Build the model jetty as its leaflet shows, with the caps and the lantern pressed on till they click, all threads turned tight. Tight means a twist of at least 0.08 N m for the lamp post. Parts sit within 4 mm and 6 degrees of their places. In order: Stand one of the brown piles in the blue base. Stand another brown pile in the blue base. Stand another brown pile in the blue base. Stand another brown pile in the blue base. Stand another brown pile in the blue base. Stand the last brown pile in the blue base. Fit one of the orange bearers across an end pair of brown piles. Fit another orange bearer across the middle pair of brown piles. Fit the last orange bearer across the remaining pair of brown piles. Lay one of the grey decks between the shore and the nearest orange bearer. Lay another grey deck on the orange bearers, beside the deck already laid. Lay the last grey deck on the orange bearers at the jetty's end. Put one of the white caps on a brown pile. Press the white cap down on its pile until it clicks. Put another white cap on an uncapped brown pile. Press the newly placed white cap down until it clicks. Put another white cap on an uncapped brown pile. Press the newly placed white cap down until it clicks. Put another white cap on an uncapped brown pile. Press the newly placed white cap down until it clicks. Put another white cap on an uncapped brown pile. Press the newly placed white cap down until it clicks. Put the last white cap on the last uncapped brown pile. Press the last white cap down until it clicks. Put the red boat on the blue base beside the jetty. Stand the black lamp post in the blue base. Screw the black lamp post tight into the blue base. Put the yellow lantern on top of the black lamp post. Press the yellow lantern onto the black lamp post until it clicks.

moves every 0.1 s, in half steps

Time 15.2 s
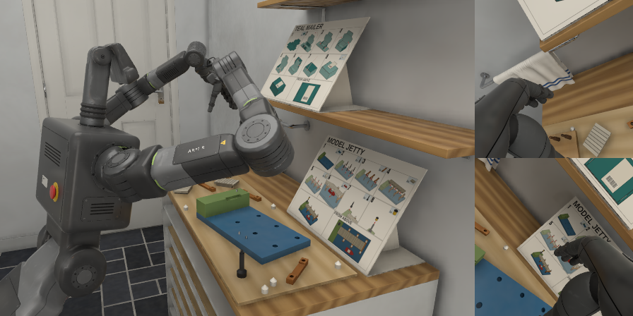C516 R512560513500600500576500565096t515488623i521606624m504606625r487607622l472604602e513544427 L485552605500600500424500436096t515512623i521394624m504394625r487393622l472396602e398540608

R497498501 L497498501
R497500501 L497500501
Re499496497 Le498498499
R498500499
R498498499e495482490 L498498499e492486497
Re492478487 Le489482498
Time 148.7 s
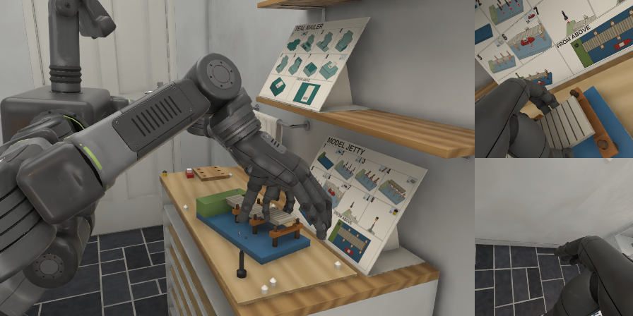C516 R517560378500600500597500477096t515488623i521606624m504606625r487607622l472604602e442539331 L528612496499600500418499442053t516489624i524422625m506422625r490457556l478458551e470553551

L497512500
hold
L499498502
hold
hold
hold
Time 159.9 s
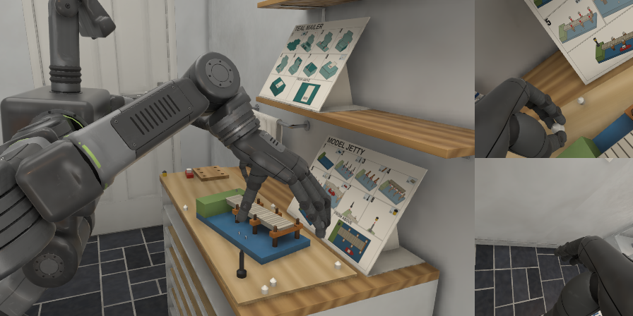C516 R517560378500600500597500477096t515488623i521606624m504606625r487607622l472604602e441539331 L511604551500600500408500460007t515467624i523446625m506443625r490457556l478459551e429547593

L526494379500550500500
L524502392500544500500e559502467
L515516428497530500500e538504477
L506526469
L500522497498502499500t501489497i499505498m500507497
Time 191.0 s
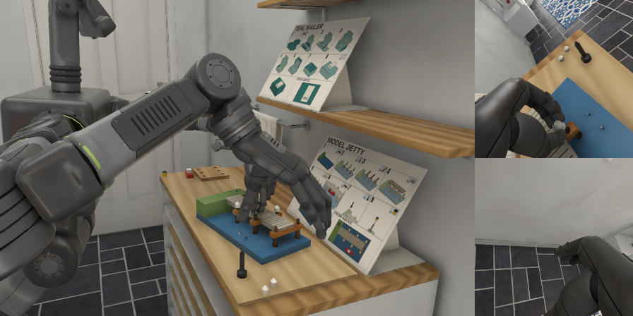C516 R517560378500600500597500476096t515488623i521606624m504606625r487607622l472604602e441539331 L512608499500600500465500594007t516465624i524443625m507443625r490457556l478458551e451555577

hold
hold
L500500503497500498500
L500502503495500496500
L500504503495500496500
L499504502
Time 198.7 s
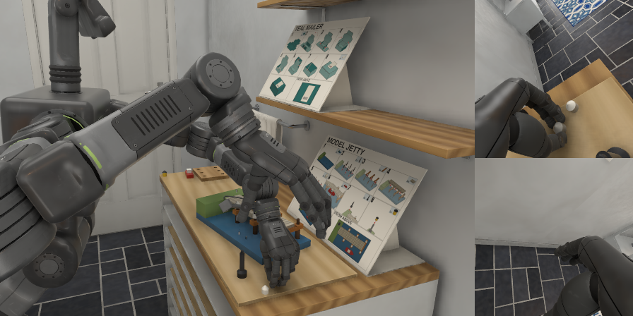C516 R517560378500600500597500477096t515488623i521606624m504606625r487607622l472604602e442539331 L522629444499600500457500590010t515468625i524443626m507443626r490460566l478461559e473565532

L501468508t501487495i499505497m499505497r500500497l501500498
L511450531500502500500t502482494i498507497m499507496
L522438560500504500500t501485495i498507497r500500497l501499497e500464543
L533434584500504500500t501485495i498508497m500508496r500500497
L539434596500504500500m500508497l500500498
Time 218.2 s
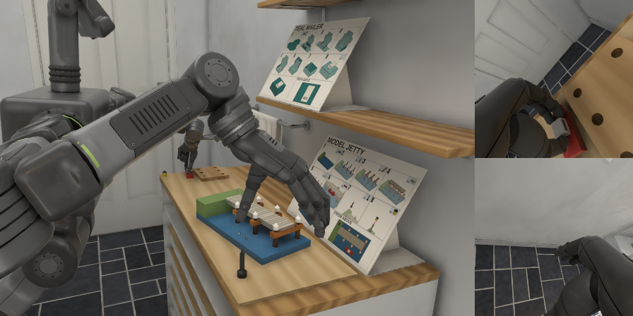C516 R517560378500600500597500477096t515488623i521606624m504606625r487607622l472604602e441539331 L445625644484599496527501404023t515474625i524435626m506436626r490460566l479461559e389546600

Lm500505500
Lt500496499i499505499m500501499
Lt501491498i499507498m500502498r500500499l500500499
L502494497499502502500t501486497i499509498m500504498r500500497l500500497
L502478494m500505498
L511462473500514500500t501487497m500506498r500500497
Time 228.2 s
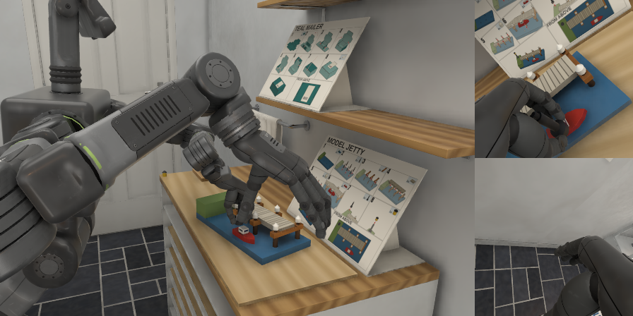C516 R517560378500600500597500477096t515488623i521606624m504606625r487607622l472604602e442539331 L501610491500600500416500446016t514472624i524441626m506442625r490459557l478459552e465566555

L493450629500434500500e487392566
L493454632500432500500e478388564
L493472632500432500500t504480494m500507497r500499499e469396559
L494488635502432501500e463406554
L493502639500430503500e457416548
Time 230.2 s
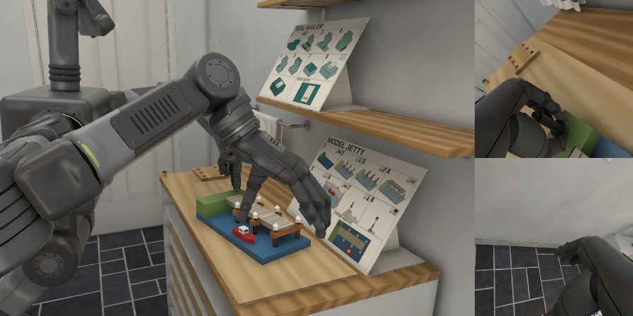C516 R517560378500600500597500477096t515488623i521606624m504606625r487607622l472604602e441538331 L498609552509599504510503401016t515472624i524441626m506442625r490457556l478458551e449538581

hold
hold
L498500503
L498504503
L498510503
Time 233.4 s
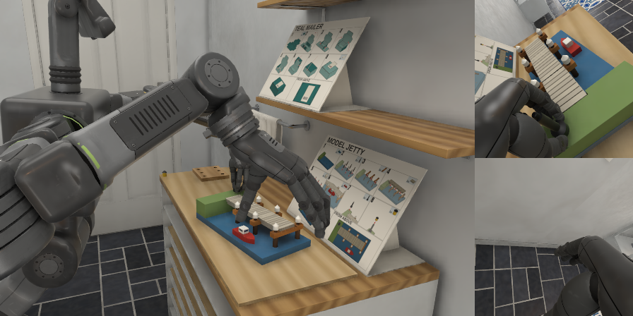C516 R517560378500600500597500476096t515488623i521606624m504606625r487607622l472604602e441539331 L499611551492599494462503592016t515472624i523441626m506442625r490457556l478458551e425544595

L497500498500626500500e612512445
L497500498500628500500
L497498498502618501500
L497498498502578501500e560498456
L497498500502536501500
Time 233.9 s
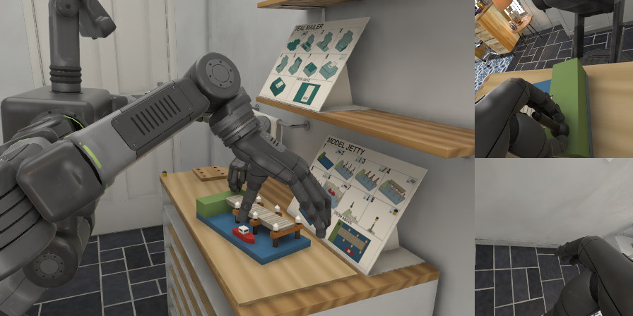C516 R517560378500600500597500477096t515488623i521606624m504606625r487607622l472604602e442539331 L498611551490599502553504585016t515473624i523441626m506442625r490457556l478458551e447547582

hold
hold
Lt501485496i498511496m500503499
L500496500t501495499i500504499m500501500
Lt500501500i500499500m500499500
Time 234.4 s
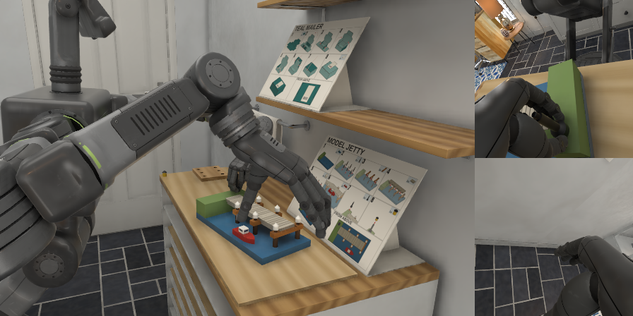C516 R517560378500600500597500477096t515488623i521606624m504606625r487607622l472604602e441539331 L498611551490599503556503583016t515473624i523441626m506442625r490457556l478458551e448546582

L499496502500494497500t500501500i500499500
L496498505500454487500t500502500i499498500m500498500
L497500508499410479500t500502500i499498500m500498500e395494570
L495498509501382483500t500505500i499493499m500493500r500501501l500501501e378490572
L495496506499376492500t500505500i500489499m500489500r500500503l500500503e384488557
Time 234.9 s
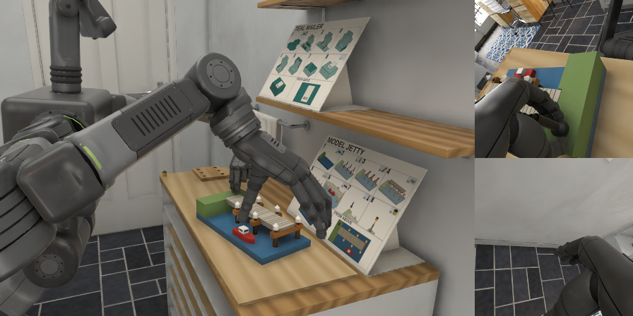C516 R517560378500600500597500477096t515488623i521606624m504606625r487607622l472604602e441539331 L498611551499600501511499599025t515476624i523436626m506437626r490457556l478459551e433545592

L498498503500382497500t500502500i500489498m500490499r500501504l500501503e402486540
L500498500498390499500t500499500i501495500m500495500r501503504l501502506
L501498498498402499500i501500500r500502506e437476519
L498498499498418499500i501503500m500502500r500501505l501500503
L498498499500430500500t500499500i500502500m500501500l501500502
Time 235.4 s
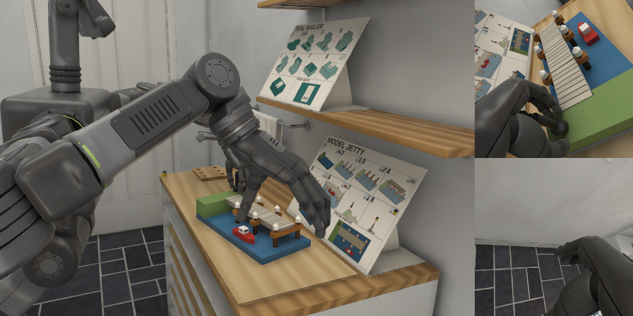C516 R517560378500600500597500477096t515488623i521606624m504606625r487607622l472604602e441539331 L498611552500600500430500571034t515477624i524428625m506429625r490460564l478461558e415541598

L497498500500432500500r500500502
L500498500500432500500e488486503
L500498500498434499500r500500501l500500501
L501498498500434500500
L500498500500430500500
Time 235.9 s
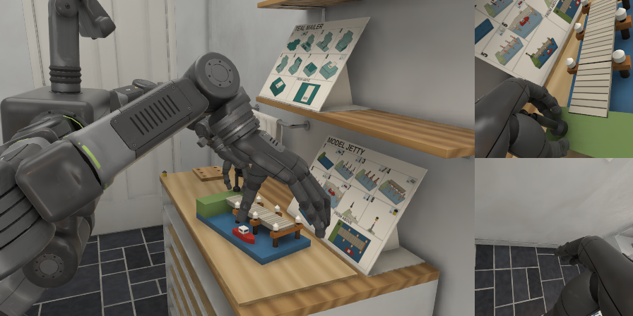C516 R517560378500600500597500477096t515488623i521606624m504606625r487607622l472604602e442539331 L498611552499600500403499523033t515477624i524429625m506429625r490460566l479461559e412539599

L502498501501422498500
L502500501501410498500e546504490
L502500501500398500500
L502498501500388500500e594500467
L502498501500378500500
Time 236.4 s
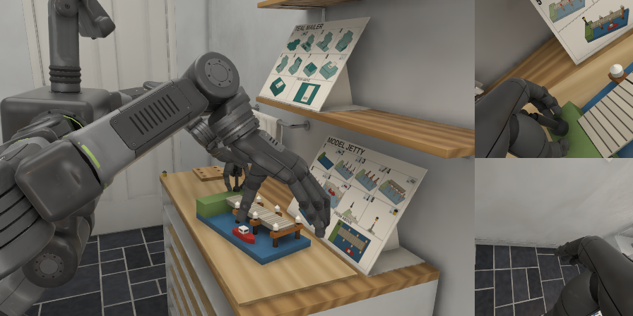C516 R517560378500600500597500477096t515488623i521606624m504606625r487607622l472604602e442539331 L498611552500600500410500457033t515477624i524429625m506429625r490460566l479461560e425540595

L502498501500374500500
L500500500502374501500e606512438
L498500499502374501500
L498498499502402501500
L496500499500444503500
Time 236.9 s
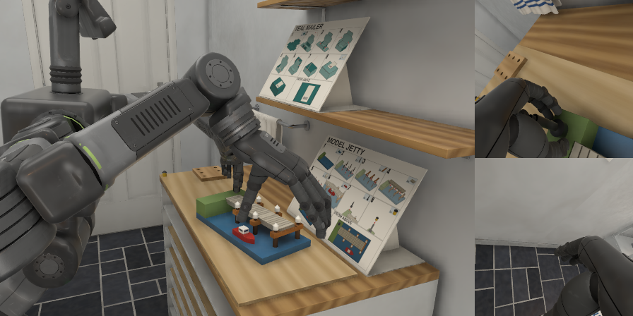C516 R517560378500600500597500477096t515488623i521606624m504606625r487607622l472604602e442539331 L499611551501600500498500400033t515477624i524429625m506429625r490460566l479461560e447544583

hold
hold
hold
L499500502t500497500i500502500m500503500
L499500502497502500500t500495500i500505500m500505500
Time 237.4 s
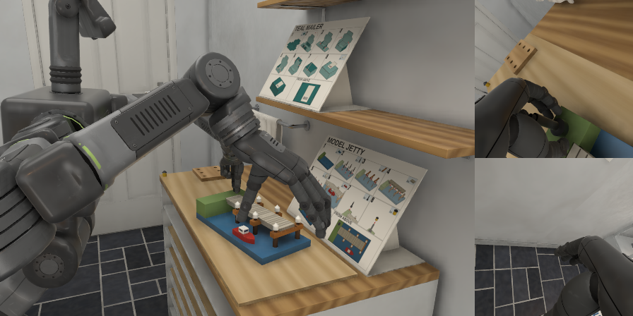C516 R517560378500600500597500477096t515488623i521606624m504606625r487607622l472604602e442539331 L498611552500600501506501400030t515476624i524430625m506431625r490460566l479461560e448545581

L499500502t500495500
L499500502t500495500i500505500m500505500
Lt500496500i500505500m500505500
Lt500496500i500505500m500505500
Lt500501500i500505500m500505500
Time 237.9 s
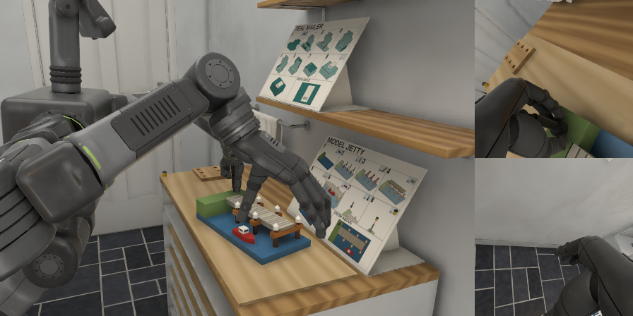C516 R517560378500600500597500477096t515488623i521606624m504606625r487607622l472604602e442539331 L498611552500600500505500400019t515471625i524437626m506437626r490460566l479461560e448545582

L499498502500506500500t500495499i500502499m500502499
L499500502500546500500t501487496i499505498m500505497r500500498l500500498e475488519
L500500500500590500500t502479493i498507497m499507496r500500497l501500497
L499498502500620500500t502480493i498508497m499508496e424474552
L499498502498624499500t502480493i499509497m499509496r500500497l501499497
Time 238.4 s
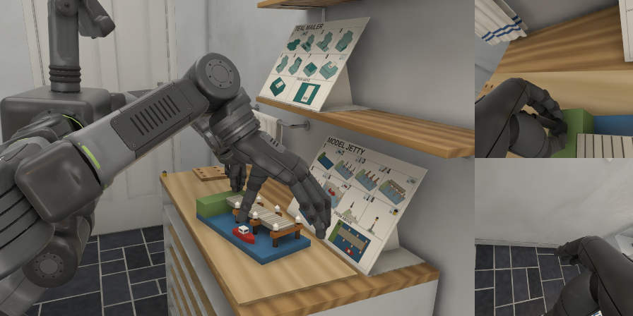C516 R517560378500600500597500477096t515488623i521606624m504606625r487607622l472604602e441539331 L498612551499600500447499415016t516469624i523438625m506438625r490460563l479461557e440542588

L499498502498624499500r500500497
L499496502498622499500t501481494l500500498e389490548
L499496502500614500500r500500497l500500498
L499496502498606499500e424486522
L499498502498592499500t500482494r500499497l500499498
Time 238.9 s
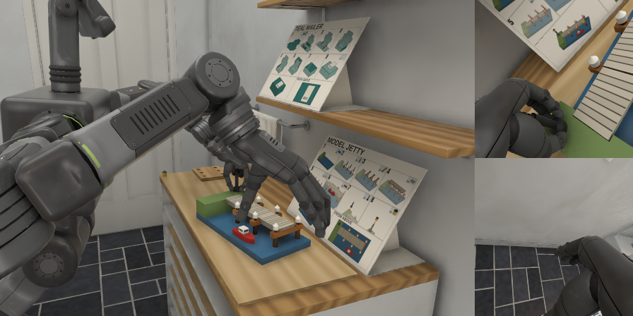C516 R517560378500600500597500477096t515488623i521606624m504606625r487607622l472604602e441539331 L498612551498600500400499495015t516468624i525438625m505438625r490460559l479460554e417539598

L500496503498580499500
L502496501498568499500
L502496501498566499500m501510496r500499498l500499498e497486500
L502496501500564500500
L502496501500566500500e508510499
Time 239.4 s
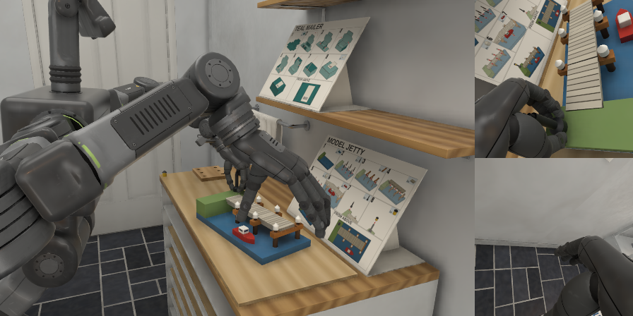C516 R517560378500600500597500477096t515488623i521606624m504606625r487607622l472604602e441539331 L498612552499600501414499551015t515468624i525438625m506438625r490459556l478458551e413537598

L500496500500566500500r500498499e511532499
L500496500498568499500e518544496
L500496500500582500500e529550492
L500496500500600500500
L500496500500614500500
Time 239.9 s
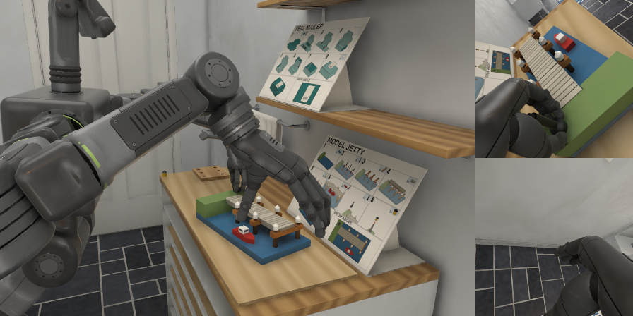C516 R517560378500600500597500477096t515488623i521606624m504606625r487607622l472604602e441539331 L498612552499600501467499594015t515468624i525438625m506438625r490457556l478458551e420546597

L498496499500622500500
L498496499500624500500
L498496499500628500500e603506443
L498496499500598500500
L498496499502550501500
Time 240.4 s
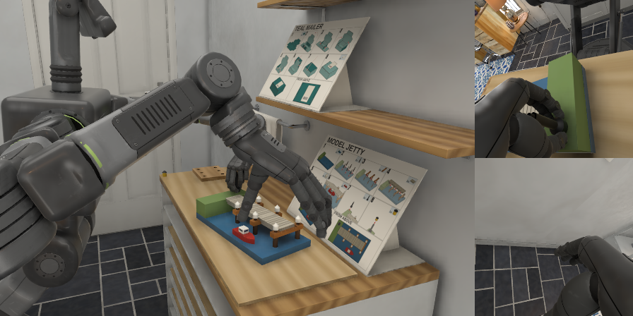C516 R518560379500600500597500477096t515488623i521606624m504606625r487607622l472604602e441539331 L499612552501600500556500583015t516468624i525438625m507438625r490457556l478458551e441550586

L497496500502516501500
hold
hold
L498494499t500487496i498506498m500507497
Lt500496499i499502499m500502499
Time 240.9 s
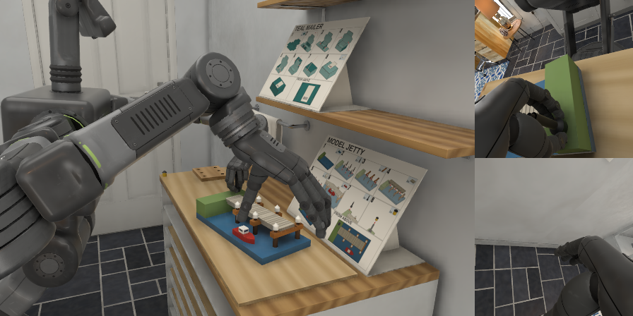C516 R517560378500600500597500477096t515488623i521606624m504606625r487607622l472604602e441539331 L499612552500600500558500581016t516469624i525438625m507438625r490457556l478458551e443550585

Lt500501500i500499500m500499500
L497494500501492498500t500501500i500499500m500498500
L497496500501452498500t500501500i500498500m500498500
L497498500500408500500t500501500i500498500m500498500e430494544
L496500502500382500500t500505500i500494500m500494500r500501502l500501501
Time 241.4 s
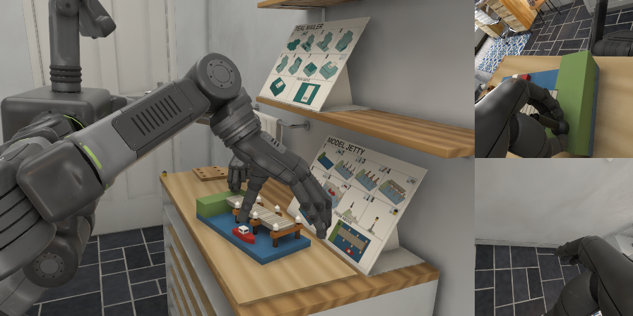C516 R517560378500600500597500477096t515488623i521606624m504606625r487607622l472604602e441539331 L499611552500600501522499598022t515472625i525435625m507435625r490457556l478458551e437549589

L496500502500378500500t500506499r500502504l500501504
L497498500498382499500t500505500i499496500r500503505l500501503
L499498502498390499500t499502500r500502506l501501505e415482530
L497498500498402499500r500500504l500500503
L498498499500414497500t500499500r500500502l500500503
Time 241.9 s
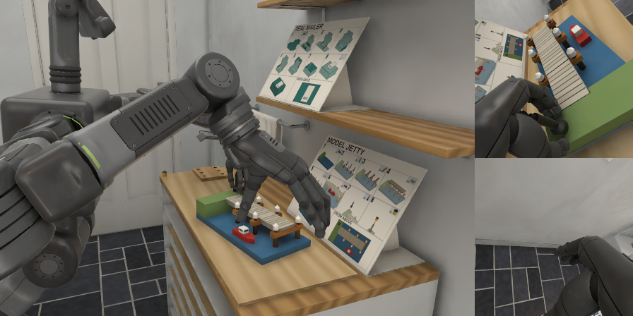C516 R517560378500600500597500477096t515488623i521606624m504606625r487607622l472604602e441539331 L498611552499600501435499576032t515477624i524430625m507430625r490460563l478460556e416546598

L498498499498422499500r500500502l500500502
L500500500500426500500i500499500
L500500500500428500500r500500503l501501502
L500500500500426500500
L500498500500426500500
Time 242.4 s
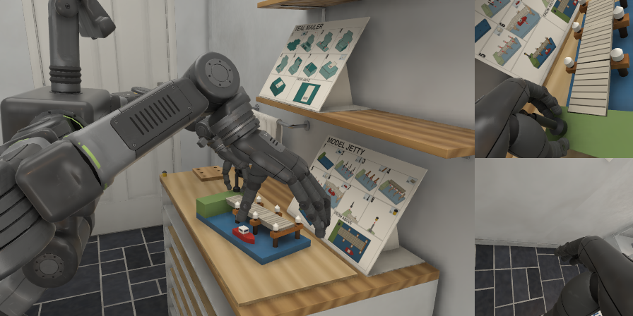C516 R517560378500600500597500477096t515488623i521606624m504606625r487607622l472604602e442539331 L498612552499600500403499524032t515477624i524429625m507430625r490460566l479461559e411545599

L502498501500418500500
L502498501500410500500
L502498501501402498500
L502498501501390498500e585512472
L502498501500380500500
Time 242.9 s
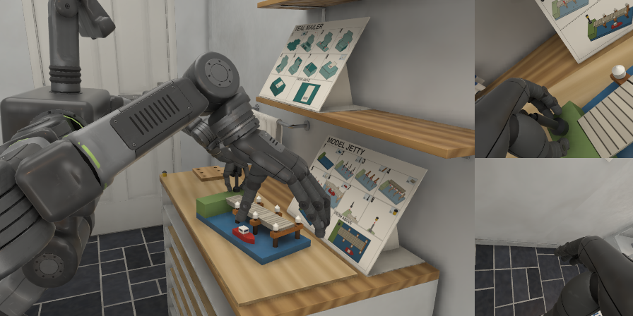C516 R517560378500600500597500477096t515488623i521606624m504606625r487607622l472604602e442539331 L498611552500600499416499445032t515477624i524429625m507430625r490460566l479461559e421548596

L502498501500376500500
L500500500502374501500e606526443
L498502499500374503500e602502438
L498500499500388503500e586474445
L497498500502430501500
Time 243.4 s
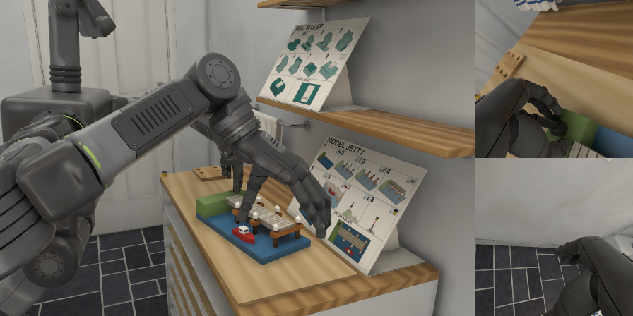C516 R517560378500600500597500477096t515488623i521606624m504606625r487607622l472604602e441539331 L499612551501600499500499400032t515477624i524429625m507430625r490460566l479461559e445550584

L497496500502470501500
hold
hold
L499500502t500499500m500501500e505486497
L499502502t500495500i500504500m500505500e504484498
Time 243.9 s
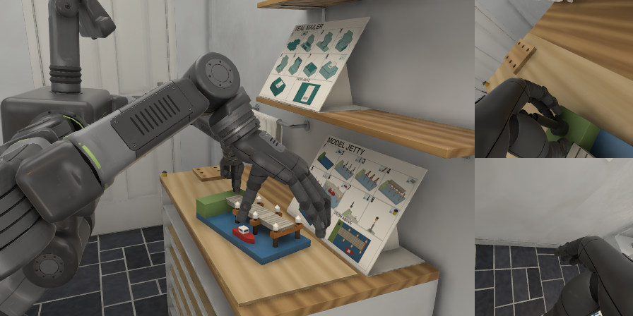C516 R517560378500600500597500477096t515488623i521606624m504606625r487607622l472604602e442539331 L498611551500600500506500400032t515476624i524429625m507430625r490460566l479461559e448548582

Le504486498
Lt500496500m500505500
Lt500496500i500504500m500505500
Lt500496500i500504500m500505500
Lm500501500
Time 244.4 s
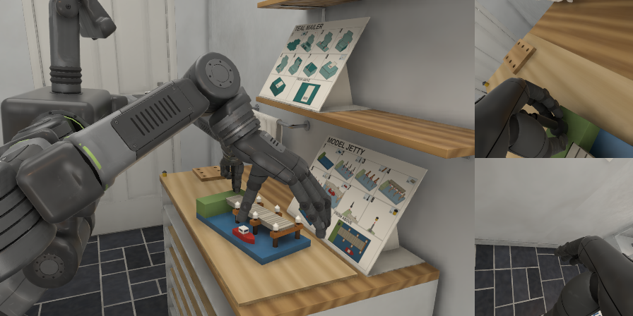C516 R517560378500600500597500477096t515488623i521606624m504606625r487607622l472604602e442539331 L498612552500600500506500400020t515471625i524436625m507436626r490460566l479461559e448546582

L499498502500508500500t500501500i500504500m500500499
L499500502500546500500i500504500e479480517
L499500502500590500500t500495499i499501500m500504499
L499498502500618500500t501487497i499503499m499507498r500500497l500500498
L496498502500626500500t501480494i499506497m499510497
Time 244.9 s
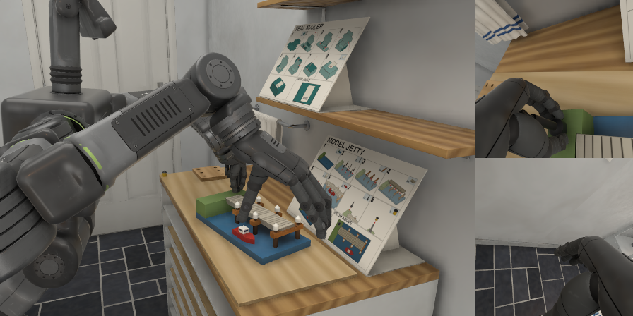C516 R517560378500600500597500477096t515488623i521606624m504606625r487607622l472604602e442539331 L499612551499600500448500414018t516470625i523438625m506437625r491460565l479461558e440543588

L496498502500626500500t501479493i499509497m499510496l501500497
L498498503500624500500t500480493m500510496r500500497
L498498503498614499500l501499498e402490535
L498498503498606499500r499500497l500500498
L499498504498596499500t499481494m499511496r499500497l500500498
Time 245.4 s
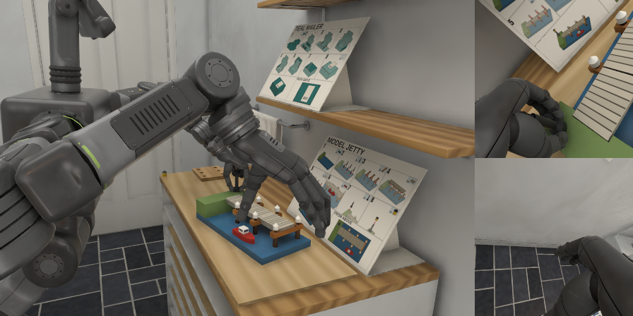C516 R517560378500600500597500477096t515488623i521606624m504606625r487607622l472604602e441539331 L498612551499600501400499496016t517468624i524438625m507437625r490460561l479460555e417541598

L500498503498584499500
L500498503498572499500r500499497l500499498
L500498503498568499500
L500498503500568500500
L502498504500568500500r500499498l500499498
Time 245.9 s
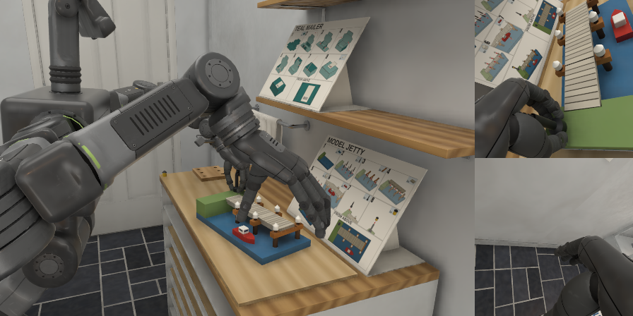C516 R517560378500600500597500477096t515488623i521606624m504606625r487607622l472604602e442539331 L498612551500600501416499555016t516468624i524438625m506437625r490459558l478459553e412540599

L503496502500568500500e518520496
L503496502497572500500e525536494
L500498503499588502500t498481493r500498499e540548488
L502498501499604502500
L502498501499616502500
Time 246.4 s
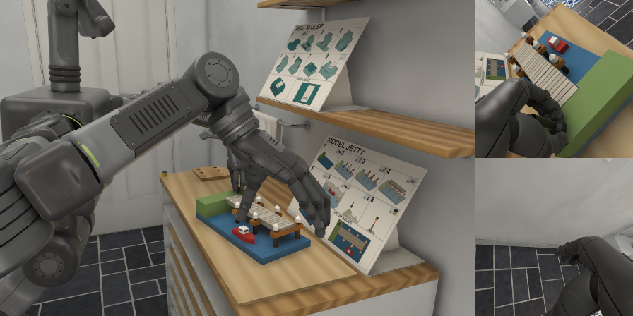C516 R517560378500600500597500477096t515488623i521606624m504606625r487607622l472604602e441539331 L498612552500600502474499597016t516469624i524438625m506437626r490457556l478459551e421547596

L502496501497622500500
L503496500497624500500e603510449
L501496498499618502500
L501496498500580503500
hold
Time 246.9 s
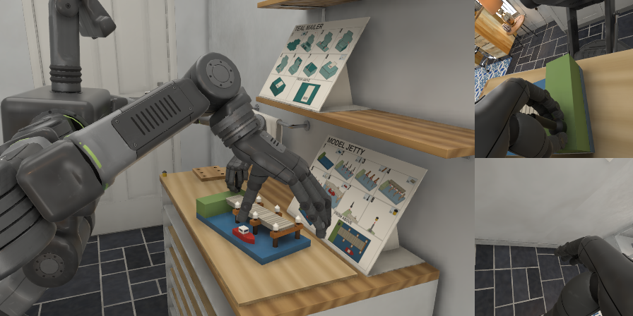C516 R517560378500600500597500477096t515488623i521606624m504606625r487607622l472604602e441539331 L498612552500600500557500582016t516469624i524439625m506437626r490457556l478459551e442550586

hold
L500496497500500500500
hold
Lt499490498i499504499m500506498
L500494497t500499500i500500501m500501500
Lt500501500i500499500m500499500
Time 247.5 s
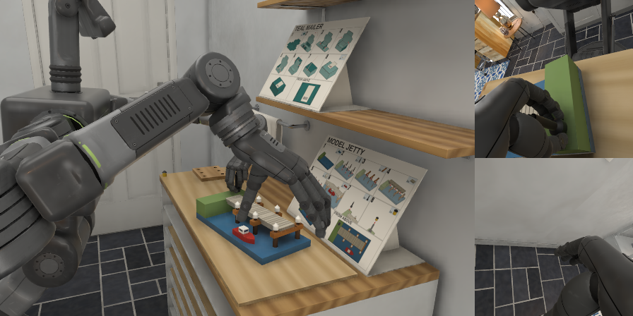C516 R517560378500600500597500477096t515488623i521606624m504606625r487607622l472604602e441539331 L498612552500600500557500582018t516470625i524438626m506437626r490457556l478459551e443550585

Lt500501500i500498500m500498500
L500496500500476500500t499501499i500498499m500498499
L500498500500430500500t499502500i500497500m500497500e449496533
L497500500500392500500t499505499i500493500m500494500r500502504l500500502
L496500502500378500500i500493500l500501503
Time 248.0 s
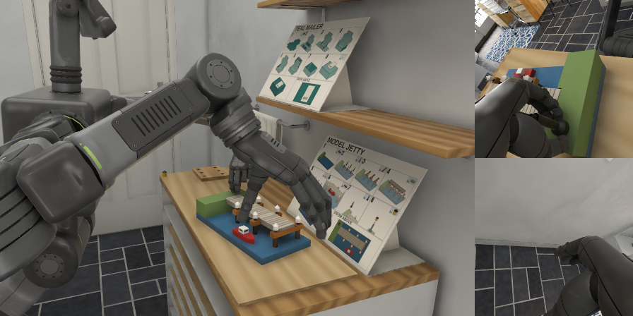C516 R517560378500600500597500477096t515488623i521606624m504606625r487607622l472604602e441539331 L499612551500600501512499599028t515475624i524432625m506432626r490458557l478459552e435550590

L496498502498378499500i500496500r500502507l501502506e399486545
L497498500498386499500t500501500
L498496499498394499500l500500503
L498498499498408499500r500500502l500500502
L500498500500420497500r500500502l500500502
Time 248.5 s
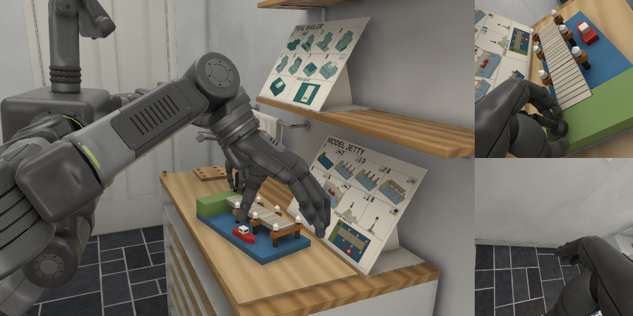C516 R517560378500600500597500477096t515488623i521606624m504606625r487607622l472604602e442539331 L498612552500600501430499571032t515477624i524430625m506430626r490459564l478460558e414546598

L500498500500426500500
L500498500500426500500r500500502
L498500499500426500500l500500501
L499500502500426500500
L502498501500422500500
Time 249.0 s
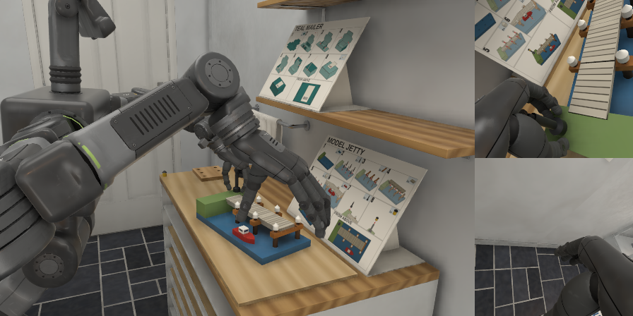C516 R517560378500600500597500477096t515488623i521606624m504606625r487607622l472604602e442539331 L498612552499600501402499517032t515477624i524430625m506430626r490459566l478461559e411546599

L502498501500412500500
L502498501501404498500
L502498501501392498500e576514478
L503498500500382500500
L503498500500376500500
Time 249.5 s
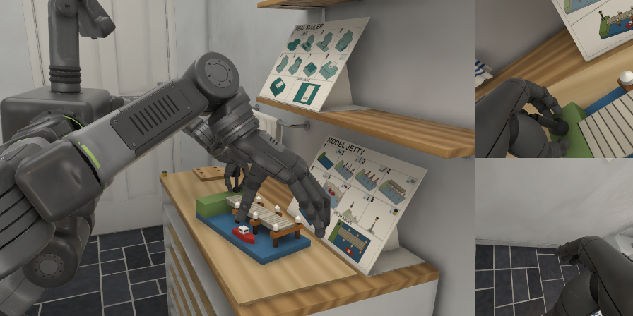C516 R517560378500600500597500477096t515488623i521606624m504606625r487607622l472604602e442539331 L498611552500600499424499435032t515477624i524430625m506430626r490459566l478461559e424550595

L500500500502374501500e605526447
L499500502502374501500e602512440
L498500499500378503500e595480440
L498498499502414501500e567468456
L499496502502456501500
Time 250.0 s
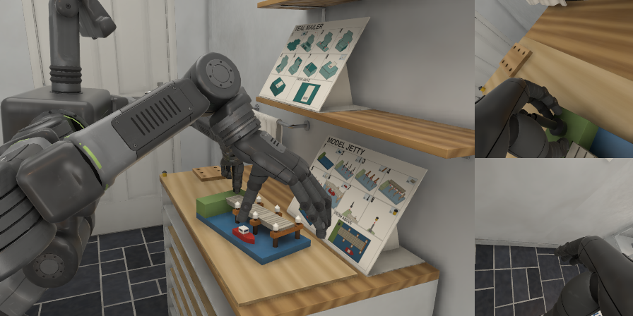C516 R517560378500600500597500477096t515488623i521606624m504606625r487607622l472604602e441539331 L499612551500600500504500400032t515477624i524430625m506430626r490459566l478461559e447549583

hold
hold
hold
Lt500496500i500504500m501505499
Li500505500e500492500
